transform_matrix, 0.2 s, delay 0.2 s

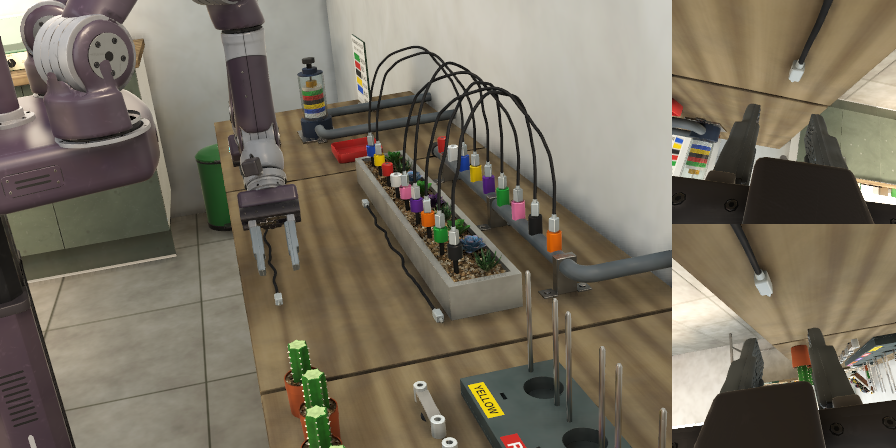R 273 -213 71, -20 -67 -72, 96 -29 0, 42. L 400 266 71, 18 66 -73, -97 23 -3, 42. Base. Camera -52 -1322 589, 34 86 -37, 91 -40 -12
right matrix: 0.208 0.958 -0.199 0.273 0.687 -0.287 -0.667 -0.213 -0.696 0.002 -0.718 0.071; gripper: 0.042
left matrix: -0.152 -0.973 0.175 0.400 -0.719 0.230 0.656 0.266 -0.678 -0.027 -0.735 0.071; gripper: 0.042
base: 0.000 0.000 0.000

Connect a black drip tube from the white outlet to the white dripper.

right matrix: 0.179 0.965 -0.192 0.270 0.678 -0.262 -0.687 -0.199 -0.713 -0.007 -0.701 0.057
left matrix: -0.185 -0.965 0.186 0.398 -0.683 0.263 0.682 0.279 -0.707 -0.001 -0.707 0.059
